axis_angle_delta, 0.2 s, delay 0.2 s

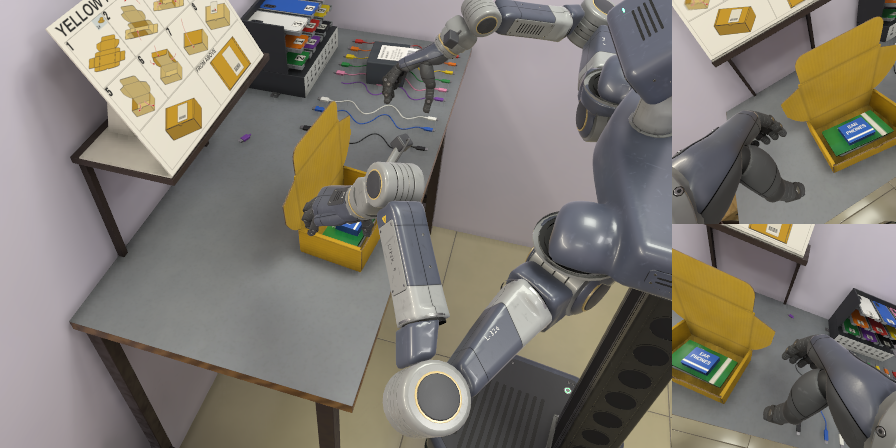R 486 -212 222, -1 31 -95, 100 0 0, 76, tips 15 4 125, 21 93 126, 4 95 125, -12 95 122, -28 96 106. L 462 179 216, 0 -26 -96, -100 0 0, 74, tips 15 -3 124, 21 -90 125, 4 -95 125, -13 -94 121, -28 -92 108. Base. Camera 140 856 1005, 31 -62 -73, -90 -43 -2

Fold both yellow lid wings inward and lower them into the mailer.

right position: 5.3 1.4 0.6; rotation: 0.92 0.38 -0.09 3.7; gripper: 4.6; thumb: 0.0 1.4 0.0; index: 0.0 -1.6 0.0; middle: 0.0 -1.9 0.0; ring: 0.0 -1.9 0.0; little: 0.0 -2.0 0.3
left position: 6.2 2.0 1.1; rotation: -0.96 0.26 -0.02 4.9; gripper: 4.2; thumb: 0.0 -1.7 0.0; index: 0.0 1.3 0.0; middle: 0.0 2.0 0.0; ring: 0.0 1.9 0.0; little: 0.0 1.3 0.1
base: 0.0 0.0 0.0
